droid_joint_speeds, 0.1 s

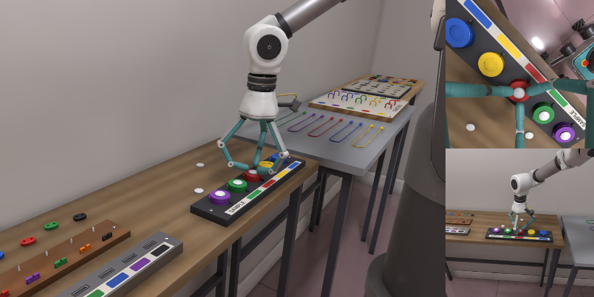R joints 71 67 -111 100 -107 54 114, 381 -344 17, 0 0 -100, -28 96 0, 23, tips 0 -18 168, 16 9 168, -15 9 168. Torso joints 508. Base. Camera 21 338 374, 51 -78 -35, -82 -56 6

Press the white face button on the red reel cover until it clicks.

[0.00, 0.00, 0.00, 0.00, 0.00, 0.00, 0.00, 0.87, 0.000, 0.000, 0.000, 0.000, 0.000, 0.000, 0.000, 0.000, 0.000, 0.000, 0.000, 0.000, 0.00]
